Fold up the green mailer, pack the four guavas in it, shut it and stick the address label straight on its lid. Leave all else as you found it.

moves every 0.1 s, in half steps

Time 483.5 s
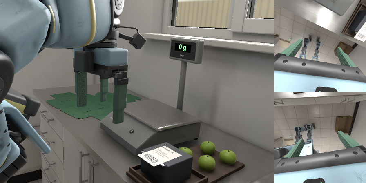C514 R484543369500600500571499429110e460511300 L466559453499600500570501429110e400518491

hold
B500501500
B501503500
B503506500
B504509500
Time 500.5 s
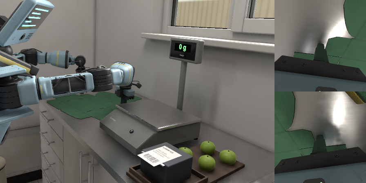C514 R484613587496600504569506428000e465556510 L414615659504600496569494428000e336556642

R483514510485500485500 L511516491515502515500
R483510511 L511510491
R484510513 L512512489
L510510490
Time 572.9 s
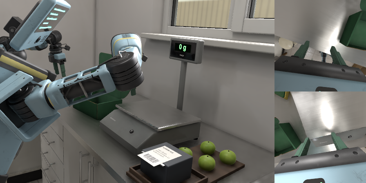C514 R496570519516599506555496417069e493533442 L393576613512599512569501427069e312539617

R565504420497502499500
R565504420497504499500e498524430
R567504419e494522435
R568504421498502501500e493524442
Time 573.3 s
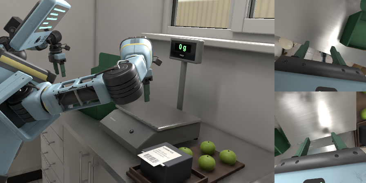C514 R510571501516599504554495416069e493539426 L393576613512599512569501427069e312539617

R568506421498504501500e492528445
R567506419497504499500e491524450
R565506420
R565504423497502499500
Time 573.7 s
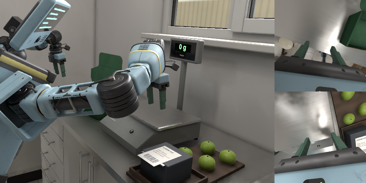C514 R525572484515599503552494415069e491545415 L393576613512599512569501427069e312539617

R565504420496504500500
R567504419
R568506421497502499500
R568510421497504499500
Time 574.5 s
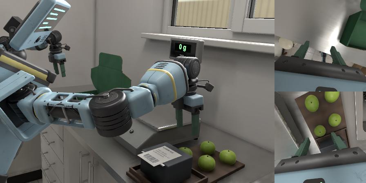C514 R548584455514599499549492413069e487554405 L393576613512599512569501427069e312539617

R504556495
R498530501
hold
R500500500
hold
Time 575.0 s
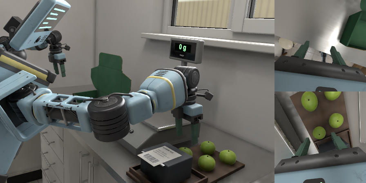C514 R549590455514599499549492413069e486557403 L393576613512599512569501427069e312539617

R500504500
R499526503
R499552503
R500560500
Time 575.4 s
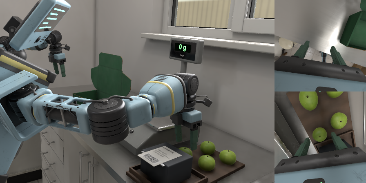C514 R548598455514599499549492413069e486558402 L393576613512599512569501427069e312539617

R499556498
R498548501500500500500
R500540500
R500524500
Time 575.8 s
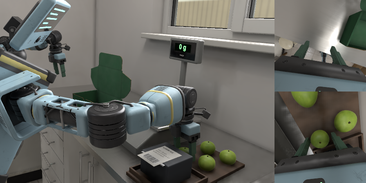C514 R548607455514599499549492413069e485561401 L393576613512599512569501427069e312539617

hold
hold
R500500500
R500500500500500500497
hold
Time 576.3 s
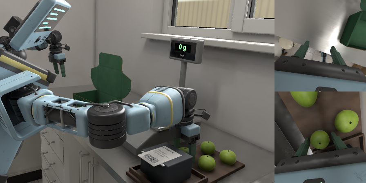C514 R548608455514599499549492413069e485561401 L393576613512599512569501427069e312539617

hold
R500500500500500500497
hold
R500500500500500500497
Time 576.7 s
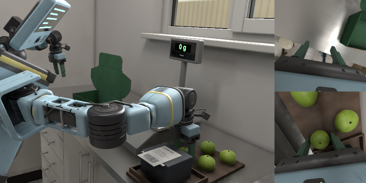C514 R548608455514599499549492413060e485561401 L393576613512599512569501427069e312539617

hold
R500500500500500500497
hold
R500500500500500500497
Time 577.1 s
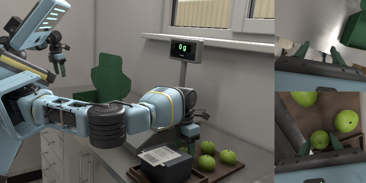C514 R548608455514599499549492413055e485561401 L393576613512599512569501427069e312539617

hold
R500500500500500500497
hold
R500500500500500500497
R500500500500500500497
R500500500500500500497
R500500500500500500497
R500500500500500500497
hold
R500500500500500500497
hold
R500496500
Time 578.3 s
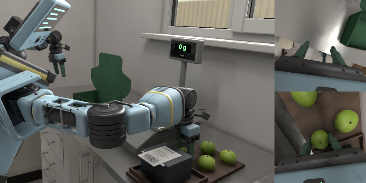C514 R548608455514599499549492413052e485561401 L393576613512599512569501427069e312539617

R500472500500500500497
R501444502
R501418502
R499402503
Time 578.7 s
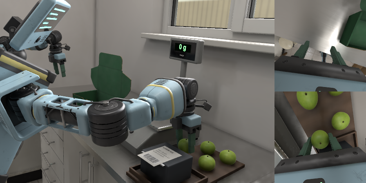C514 R549597455514599499549492413052e486559402 L393576613512599512569501427069e312539617

R491400509
R482404521
R464428545501498502500
R446454567503496501500e506474519
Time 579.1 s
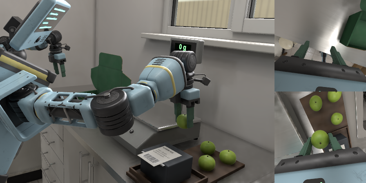C514 R544577460514599500549493413051e488554407 L393576613512599512569501427069e312539617

R436474579
R433488581502498499500
R433496581
R431494582503496501500
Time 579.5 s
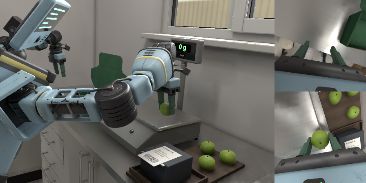C514 R530573478515599501551493414051e490550412 L393576613512599512569501427069e312539617

R431494582
R431494582503498501500e511474544
R433494581503496501500
R433492581
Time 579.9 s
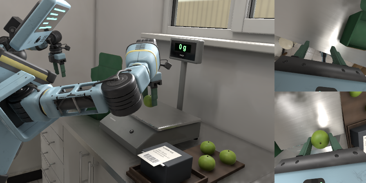C514 R517572494516599503552494415051e493545421 L393576613512599512569501427069e312539617

R432494584503498501500
R431494582503496501500
R433494581503496501500e503472567
R433494581e499470572
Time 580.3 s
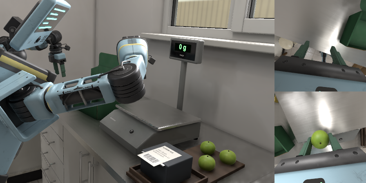C514 R500571514516599505555495417051e495540436 L393576613512599512569501427069e312539617

R433492581502498499500e496474575
R431492582504496500500e492476580
R431494582e487476580
R434498583502496499500e482478583
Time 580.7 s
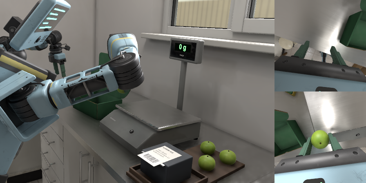C514 R487570530516598507556497417051e494534454 L393576613512599512569501427069e312539617

R437500583503496498500
R437504585503496498500
R441508588503494498500
R444514588503492498500
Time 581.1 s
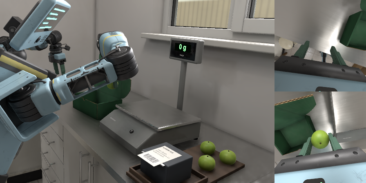C514 R472571551517598509559497420051e488531473 L393576613512599512569501427069e312539617

R447518589503492498500e460498584
R448520591504492495500e454500583
R448520591504492495500e451506580
R449522590504492495500e445508579
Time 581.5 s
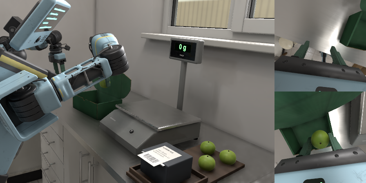C514 R461575569519597512564497423051e479532492 L393576613512599512569501427069e312539617

R451522589504492495500
R452520586504492495500
R460516572505494497500
R470512553503496498500
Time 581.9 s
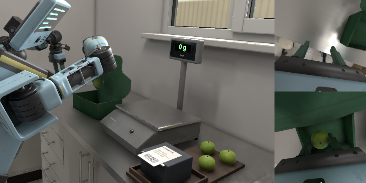C514 R450580590521597516568497427051e466535508 L393576613512599512569501427069e312539617

R488506527
R498500508
hold
hold
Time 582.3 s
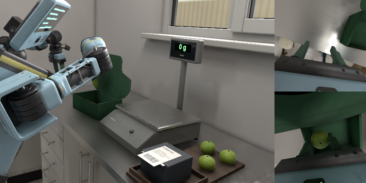C514 R448581593521596517569497427051e463536511 L393576613512599512569501427069e312539617

R500524500
R500554500
R501580502
R501588502
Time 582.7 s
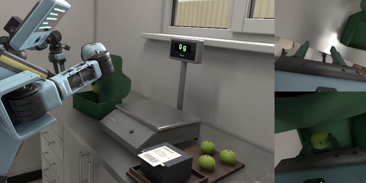C514 R448591594521596517569498427051e465541511 L393576613512599512569501427069e312539617

R500584500
R498568501
R500552500
R499538498
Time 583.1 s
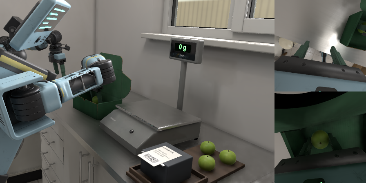C514 R448606594521596517569498428051e467549512 L393576613512599512569501427069e312539617

R500520500
R500506500
hold
hold
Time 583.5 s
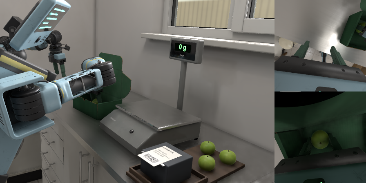C514 R448609594521596517569498428051e467550512 L393576613512599512569501427069e312539617

R500496500500500500518
R497490499
R493468495
R489444488
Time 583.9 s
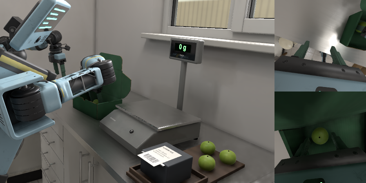C514 R447604593521596517569498428069e467548512 L393576613512599512569501427069e312539617

R489418481
R492406473e503442477
R509412454498502501500
R527428437497506504500
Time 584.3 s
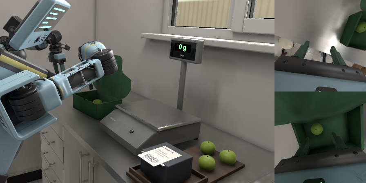C514 R446587587521596517568498427069e469537507 L393576613512599512569501427069e312539617

R546446426496508505500
R556462421496508505500
R561468416496508505500
R561470416496508505500
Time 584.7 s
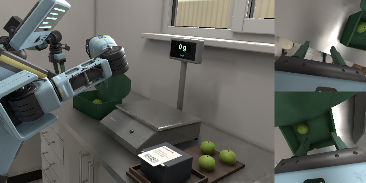C514 R459577567519597513563498423069e480533491 L393576613512599512569501427069e312539617

R562470418497508502500e542488419
R562472418497506502500e537490418
R563478417496508505500e534496417
R565482416496508505500
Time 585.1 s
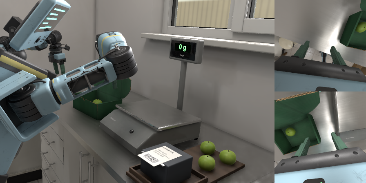C514 R473571548517598510559498419069e489531472 L393576613512599512569501427069e312539617

R568486416497508502500
R569492418497508502500
R570498420498508501500
R572504419498508501500e514516414
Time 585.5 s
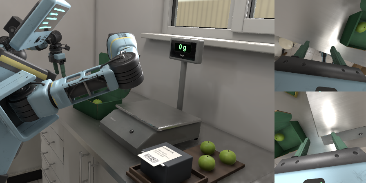C514 R486569532516598508554498416069e494535454 L393576613512599512569501427069e312539617

R571504422497508499500
R573504421497510499500
R571506422498508501500
R573504418498508501500
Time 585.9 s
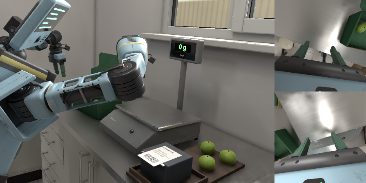C514 R502570515516599506549497413069e495539436 L393576613512599512569501427069e312539617

R573504421498508501500e495518437
R573504421497510499500
R571504422497508499500
R570506420498508501500
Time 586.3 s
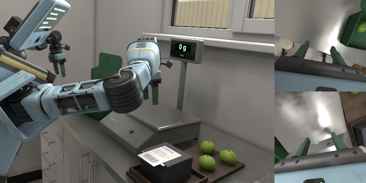C514 R519571495515599503543496410069e493544423 L393576613512599512569501427069e312539617

R571504422500508500500
R573504421499508498500
R573504421497508499500e488508466
R573504421498510501500
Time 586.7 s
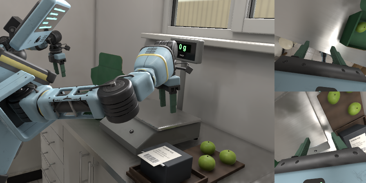C514 R535572477515599502537496407069e491548414 L393576613512599512569501427069e312539617

R571504422498510501500
R570506420497508499500
R573504421499508498500
R571504422499508498500
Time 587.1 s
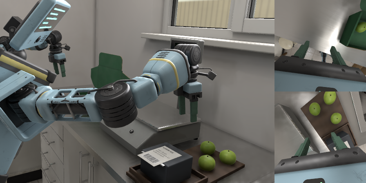C514 R548573461514599500531496405069e490550411 L393576613512599512569501427069e312539617

R571508422497508499500
R569516423497508499500
R556542439499508498500
R538568458
